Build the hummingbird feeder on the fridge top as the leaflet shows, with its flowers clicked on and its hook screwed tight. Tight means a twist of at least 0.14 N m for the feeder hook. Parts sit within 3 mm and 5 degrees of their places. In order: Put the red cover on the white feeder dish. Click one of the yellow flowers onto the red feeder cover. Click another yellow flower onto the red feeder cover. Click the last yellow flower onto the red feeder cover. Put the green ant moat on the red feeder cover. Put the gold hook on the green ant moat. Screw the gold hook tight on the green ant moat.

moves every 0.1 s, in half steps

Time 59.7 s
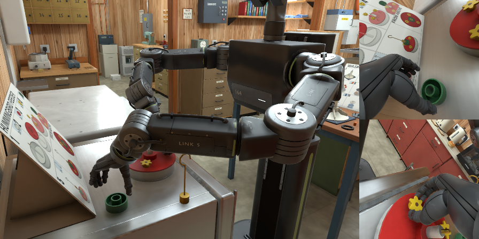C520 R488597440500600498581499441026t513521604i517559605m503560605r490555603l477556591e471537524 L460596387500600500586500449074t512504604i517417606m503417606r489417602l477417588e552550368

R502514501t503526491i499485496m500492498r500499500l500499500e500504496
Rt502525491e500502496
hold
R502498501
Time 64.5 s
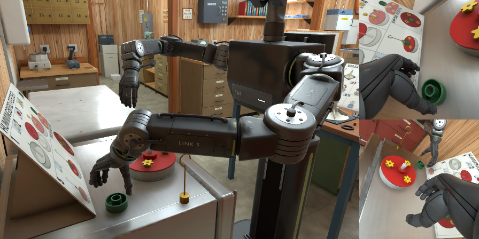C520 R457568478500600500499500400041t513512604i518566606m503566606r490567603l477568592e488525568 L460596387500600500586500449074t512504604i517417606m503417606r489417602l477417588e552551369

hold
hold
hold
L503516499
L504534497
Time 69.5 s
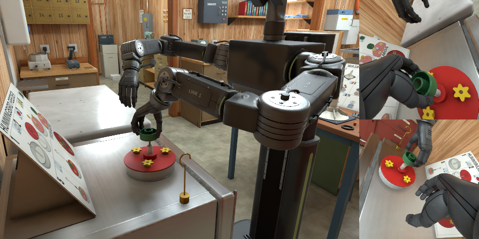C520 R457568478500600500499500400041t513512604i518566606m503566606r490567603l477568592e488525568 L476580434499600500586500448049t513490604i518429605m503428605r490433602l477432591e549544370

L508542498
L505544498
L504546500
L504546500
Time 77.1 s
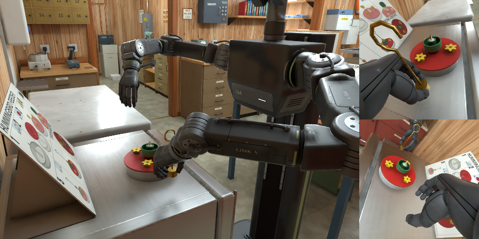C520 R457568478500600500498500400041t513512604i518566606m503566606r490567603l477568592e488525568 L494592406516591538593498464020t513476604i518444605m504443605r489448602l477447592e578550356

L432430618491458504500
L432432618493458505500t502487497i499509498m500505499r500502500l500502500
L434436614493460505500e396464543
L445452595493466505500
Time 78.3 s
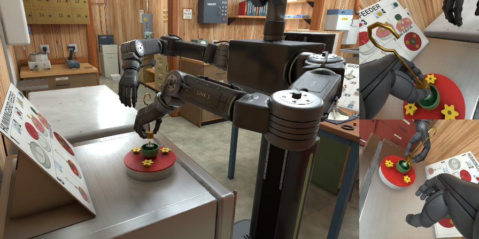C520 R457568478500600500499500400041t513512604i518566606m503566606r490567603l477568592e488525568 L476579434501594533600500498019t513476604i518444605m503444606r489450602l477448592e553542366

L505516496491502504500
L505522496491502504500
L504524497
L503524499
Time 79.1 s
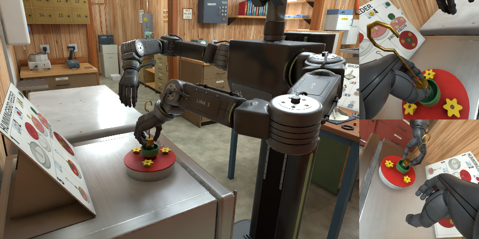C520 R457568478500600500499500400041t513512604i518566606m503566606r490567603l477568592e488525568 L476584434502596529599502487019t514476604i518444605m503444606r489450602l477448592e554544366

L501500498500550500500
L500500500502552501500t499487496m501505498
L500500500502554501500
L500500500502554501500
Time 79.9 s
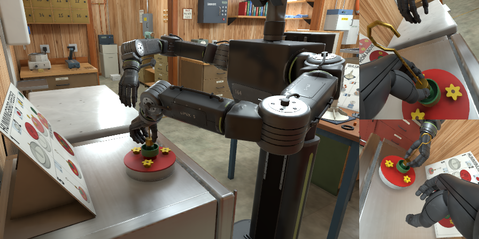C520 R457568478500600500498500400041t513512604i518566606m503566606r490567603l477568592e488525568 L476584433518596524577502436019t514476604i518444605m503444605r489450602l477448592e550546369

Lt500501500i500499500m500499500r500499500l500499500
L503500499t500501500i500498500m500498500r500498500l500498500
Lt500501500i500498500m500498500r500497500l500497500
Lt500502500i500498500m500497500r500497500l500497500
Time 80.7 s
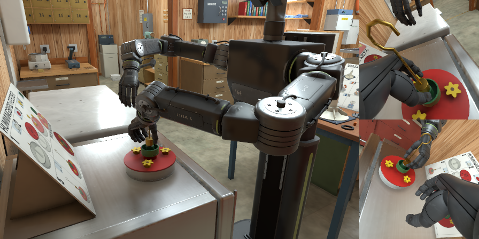C520 R457568478500600500498500400041t513512604i518566606m503566606r490567603l477568592e488525568 L476585433519596523573502431034t514483604i518437605m503437605r489438602l477436592e549547371

R505500496t500498501i500502500m500502500r500502500l500503500 Lt499503500i500498500m500499500r500497500l500497500
R509506480499506493500t500498501 Lt499506500i500495500m500495500r500494500l501495500
R514512458497512485500t500498500i500502500m500502500 L501494498
R522520432496518475500t500496500i500504500m500505500r500504500l500504500 L496474491l500496500e496482500
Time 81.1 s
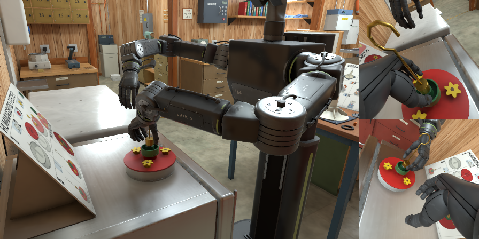C520 R458569474505600499495499400046t513510605i518568606m503568606r490569603l477571592e486525566 L476584433519596523573502431043t512489604i518433605m503433605r489432602l477431592e549547371

R525528413494522469500t500498500i500503500m500503500r500503500l500502500 L486446481e490466501
R529532402493526464500t500494500i500507500m500507500r500507500l501503500 L470420463499500502500t500501500i500499500m500499500r500499500l500498500
R532534397491528463500t500497500i500503500m500503500r500503500l500502500 L457400451495498502500t500502500i500498500m500498500r500498500l500498500
R533536395492528461500t500492500i500507500m500507500r500507499l500505499e460508420 L457388453485496503500t500508500i500492500m500492500r500492500l500495500
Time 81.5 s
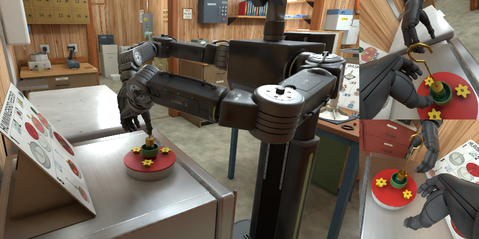C520 R463574459523597494481498402057t513505605i518574606m503574606r489575603l477575591e480525557 L471572428518596521573501432047t512490604i518431605m503431605r489430602l477428592e547541371

R533536395490528460500t500496500i500503500m500503500r500503499e464508421 L466382463474492506500t500502500i500498500m500498500r500498500l500498500
R534538398491528463500t500493500i500507500m500507500r500507500l500507497 L479382479464488507500t500506500i499494500m500494500r500494500l500495499e479394521
R536540403492528466500l500504498 L494388485458486509500t500502500i499498500m500498500r500498500l500497499e493386517
R535542421492522473500t500495499i500505499m500505499r500505500l500504498 L524398481458486509500t500508500i500492500m500492500r500492500l500493498e520380502
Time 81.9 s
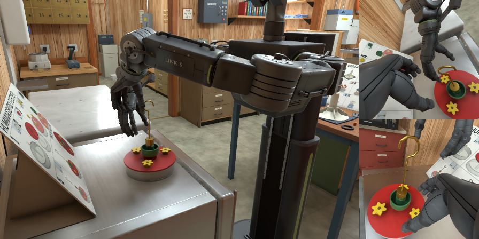C520 R468580443541590485467499406072t513497605i518582606m503581606r489582602l477580590e475526544 L467555423514599504577492437059t512496604i517425606m503425605r489424602l477423591e543526374

R534544439496516479500 L556414469466488508500t500512500i500491500m500489500r500489500l500491496e547392481
R533544457495510488500l499504498 L589438456476492505500t500513499i500488499m500487500r500490500l500491496e574426457
R533546470498506492500t500499500i500501500r500501500 L610460447i500491499r500492500l500493496e594452442
R531546478497504496500 L606478449r500495500e595468445
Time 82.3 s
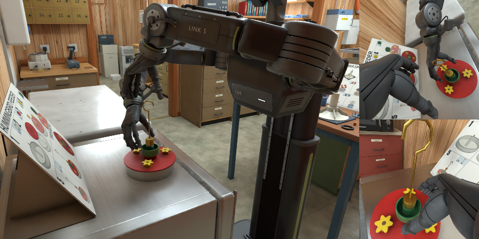C520 R473587436547586481462500408076t513495604i518584605m503583605r489584602l477581589e473529537 L479545416510599492580487442081t512509604i518412604m503411605r489412602l477414587e553512369

R528544483 L590486458e582480456
R521532491 L560494474m500499500l499498499
hold
hold
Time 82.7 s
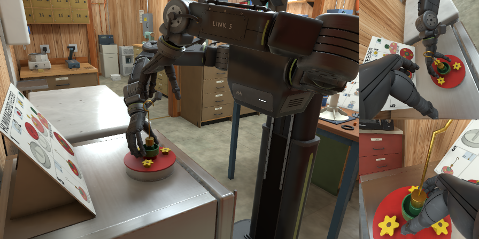C520 R476592434547586480461500408076t513495604i518584605m503583605r489584602l477581589e472531535 L488544412511599492580487442081t512510603i518413605m503410605r489410602l476413586e564509363

Rt500503500i500496500m500496500r500497500l500498501
Rt500505500i500494500m500495500r500495500
Rt500505500r500495500
Rt500507501i500497501
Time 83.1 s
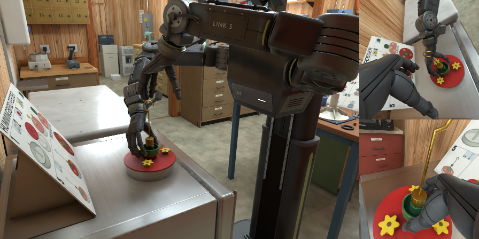C520 R476592434547586480461500408067t513499604i518578605m503579605r489580602l477580590e472531535 L489544412511599492580486442081t512510603i518413605m503410605r489410602l476412586e564509363

Rt500502500i500497500m500497500r500498500l500498501
Rt500504500i500495500m500494501r500495500l500496502
Ri500497500r500495500l500496502
Rt500503500i500497500m500496500r500495500l500496501
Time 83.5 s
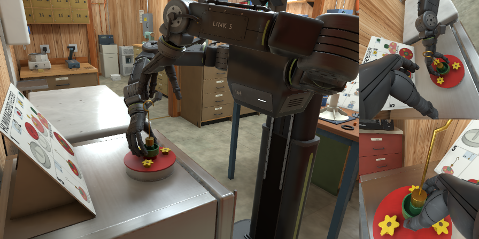C520 R476592434547586480461500408056t513504605i518574606m503573606r489574602l477575592e472531535 L489544412511599492580486442081t512510603i518413605m503410605r489410602l476412586e564509363

Rt500503500m500499500
Rt500513499i500492499m500497499
Rt500501500i500499500m500499500
Rt500510500i500495500m500496500r500495500l499498499
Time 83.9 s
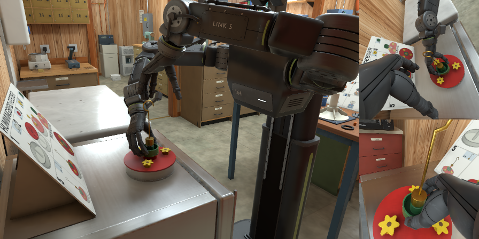C520 R476592434547586480461500408052t513507605i518571605m503572605r489572602l478571593e472531535 L489544412511599492580486442081t512510603i518413605m503410605r489410602l476412586e564509363

Rt501518498i499490500m501493499
Rt502526496i499486499m501492499r500496500
hold
Rt501527494i500484498m500489498r500496500l500497500
hold
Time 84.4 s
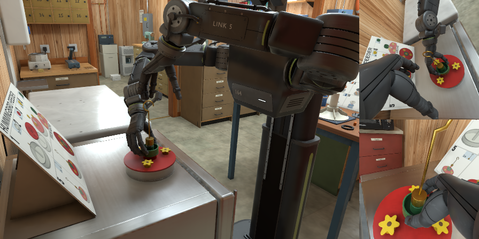C520 R476592434547586480461500408049t513509605i518570605m503571605r489567602l477568592e472531535 L489544412511599492580486442081t512510603i518413605m503410605r489410602l476412586e564509363

hold
Rr500497499
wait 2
Lt505498501i500496499
Lt529481501i501490496m500493499r500498499
Lt548455491i503478487m500484496r499490496l498496498
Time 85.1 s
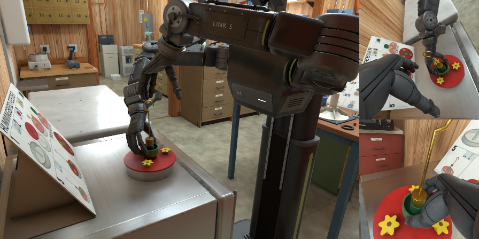C520 R476592434547586480461500408049t513509604i518570605m503571605r489566602l477566592e472531535 L489544412511599492580486442081t522506605i518408603m503409605r489410602l476412586e564509363

Lt544433474i504474482m500473489r498477488l495494496
Lt513426461i504478482m501472486r497474484l492488490
Lt488444468m501479486r497483488l493489489
Li501495494r498493493
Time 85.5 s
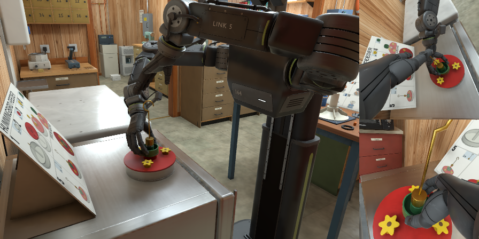C520 R476592434547586480461500408049t513509604i518570605m503571605r489566602l477566592e472531535 L489544412511599492580486442041t565433575i522383585m504378593r487384589l470404580e564509363

Lt489490495i500500499m500498497l497495494
Lt497503505i501505505m500520513r500505504l499498498
Lt493509511i502514512m500566511r503545517l501518511
Lt486514513i502519515m500588479r505581497l509554508
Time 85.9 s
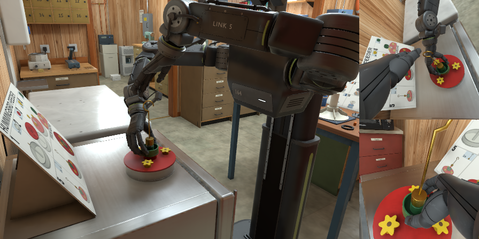C520 R476592434547586480461500408049t513509604i518570605m503571605r489566602l477566592e472531535 L489544412511599492580486442012t548419570i523386588m504402606r486394595l468403579e564509363

Lt480514510i501520513m501565449r505575462l514567480
Lt484508504r499541451l510546461
Lt492506502i500508504r500508468l506515464
Lt498503500m500499494r501500488l502500484
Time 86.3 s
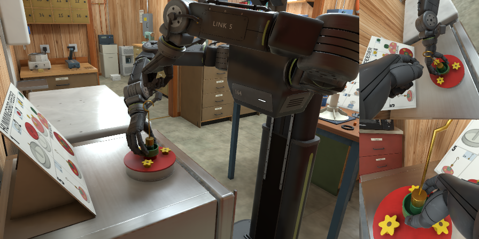C520 R476592434547586480461500408049t513509604i518570605m503571605r489566602l477566592e472531535 L489544412511599492580486442000t528432579i524406601m505467556r491469554l481469551e564509363

Lt500503501r501499495l501499494
R502500501t501534492i499481497m501488498r501497500 L498502508t500502500
R502504501t501535491i499480497m501487498r501496500 L489512524
R502506501 L483526539t499500500
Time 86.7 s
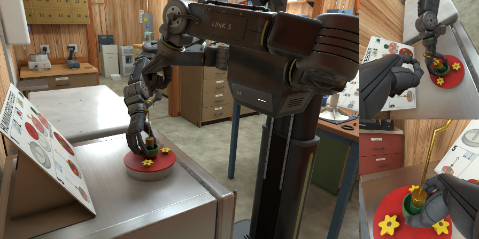C520 R476592434547586480461500408049t513509605i518570605m503571605r489566602l477566592e472531535 L488544412511599492580486442000t528434579i524407602m505466554r492468550l481468546e563509363

R502508501t502536490 L479540546
R502510501 L482548540
L488552525
L488544514
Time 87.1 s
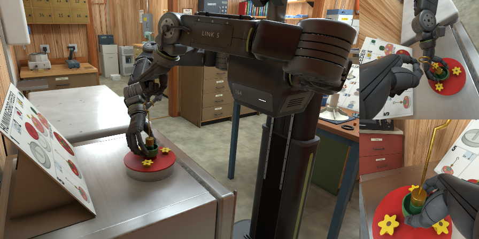C520 R476593434547586480461499408049t514509605i519570605m504571605r490565602l477566592e472531535 L485551419511599492580486442000t527434579i524407602m505466554r492468550l481468545e558511365

L483530509
Rt500535491 L477514512
Rt500534491i498481497m500488498 L475506520e473496519
Rt500533492i498482497 L481502526
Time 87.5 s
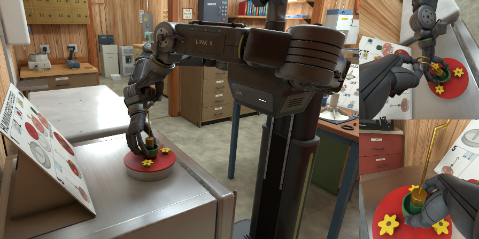C520 R476593434547586480461499408049t514509605i519570605m504571605r490565602l477566592e472532535 L482555421511599492580486442000t527434579i524409603m505466554r492468550l481468545e555513367

L491500532
Rt499531492i499483497m500489498 L502500533i500497499
L511500534
L521498528
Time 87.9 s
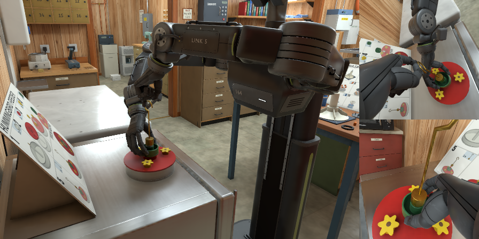C520 R476593434547586480461499408049t514508604i518569605m504570605r490565602l477566592e472532535 L481555425511599492580486442000t527434579i522411603m505466554r492468550l481468545e553512369

L530498519i502496498
Rt499533492 L535498508i503496498
L537500495500500500500
L531500485i503500500
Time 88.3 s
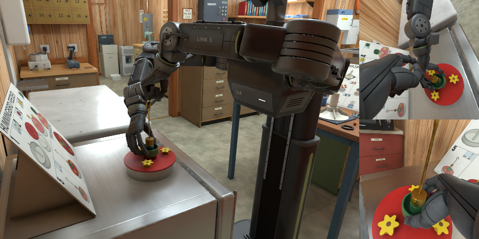C520 R476593434547586480461499408049t514509604i518569605m504570605r490565602l477566592e472531534 L486555428511599492580486442000t527434579i524404600m505466554r492468550l481468545e555511368

L525500475i502501500
L515500469
L503500465i500505502
L492500466i499507503
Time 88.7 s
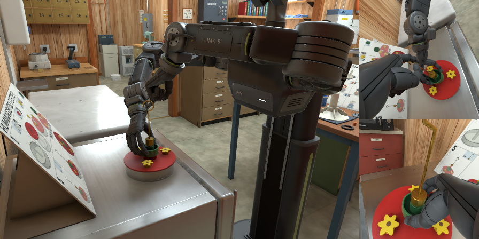C520 R476593434547586480461499408049t514509604i518569605m504570605r490565602l477566592e472532534 L488555424511599492580486442000t527434579i527402599m505466554r492468550l481468545e559512365

L482500471i498507504
L473500478i497507503e490500506
L466500490i497505502
L467500502i497503501
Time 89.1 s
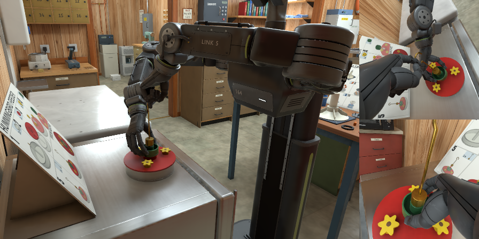C520 R476593434547586480461499408049t514509604i518569605m504570605r490565602l477566592e472531534 L485555420511599492580486441000t527434579i527411603m505466554r492468550l481468545e558513365

L469500515
L477500524i496499500
L485500531
Rt498532493r501497500 L498500536i497495498
